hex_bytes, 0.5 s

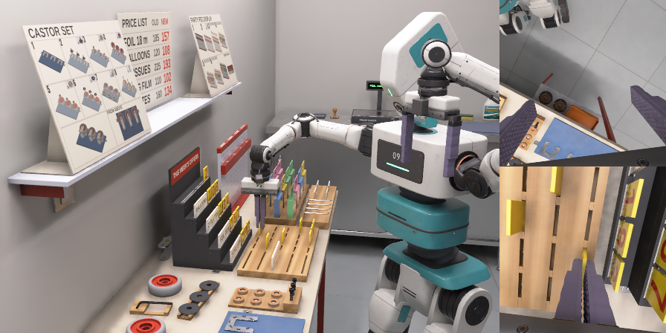R 32 748 1873, 0 100 0, -98 0 21, 4. L 415 363 1281, 0 100 0, 45 0 -89, 128. Base. Camera 807, 0 27 96, 100 1 0

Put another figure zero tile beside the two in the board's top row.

8378BE3797C27E67FDFFF800800800800800800000800800800
